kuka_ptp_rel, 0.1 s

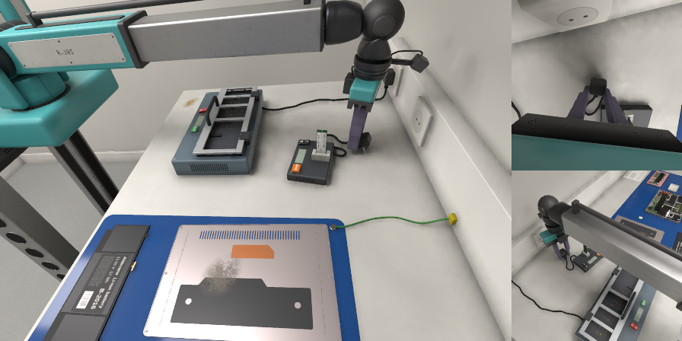R joints 5 91 367 1 -94 15, 918 -77 29, -6 2 -100, -34 -94 0, 35. Torso joints 663. Camera 793 -651 460, -17 72 -67, 99 12 -12

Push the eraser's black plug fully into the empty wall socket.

PTP_REL {A1 0.00, A2 0.23, A3 -0.6, A4 0.00, A5 -0.19, A6 0.00}
GRIP(25.7)
